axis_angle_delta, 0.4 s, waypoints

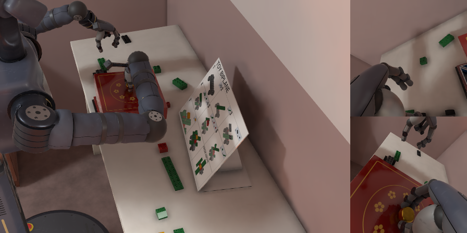R 428 207 173, -7 7 -100, 20 98 5, 21, tips 15 28 124, 25 63 125, 7 65 126, -10 43 56, -22 42 51. L 402 450 201, 0 0 -100, -95 -32 0, 50, tips 15 -14 125, 24 -79 125, 6 -79 125, -10 -40 66, -21 -39 60. Camera 108 -1206 1304, 25 70 -67, 94 -33 1

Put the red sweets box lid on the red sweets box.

right position: -0.1 2.4 -3.6; rotation: 0.26 0.06 0.97 3.2; gripper: 0.6; thumb: 0.5 3.1 -1.2; index: -0.3 -1.5 -0.6; middle: -0.2 -1.7 -0.8; ring: 0.0 -0.1 0.0; little: 0.0 0.0 0.0
left position: 0.0 0.0 0.0; gripper: 5.0; thumb: 0.0 0.0 0.0; index: 0.0 0.0 0.0; middle: 0.0 0.0 0.0; little: 0.1 0.0 0.0
